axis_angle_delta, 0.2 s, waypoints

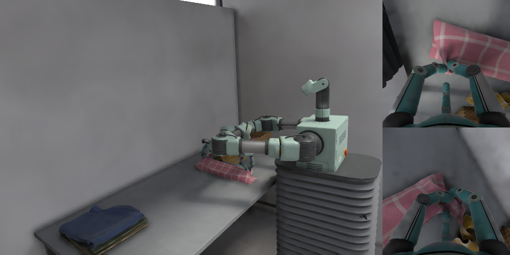R 759 8 855, 67 16 -73, 37 -92 13, 34, tips 0 4 135, 10 9 147, -50 29 147. L 413 41 852, 0 -13 -99, 77 63 -8, 32, tips 0 10 147, 2 -5 141, -50 -29 147. Base. Camera -318 1409 1492, 62 -75 -24, -78 -62 -8

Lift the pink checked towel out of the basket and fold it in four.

right position: 0.0 1.1 -1.0; rotation: -0.47 0.88 -0.07 0.7; gripper: 1.9; thumb: 0.0 0.3 -0.3; index: -1.2 -1.0 -0.8; middle: 0.0 0.0 0.0
left position: 0.0 1.1 -1.0; rotation: 0.53 0.84 0.15 0.1; gripper: 2.9; thumb: 0.0 -0.5 -0.2; index: -0.6 0.6 -0.5; middle: -0.1 -0.1 0.0
base: 0.0 0.0 0.0
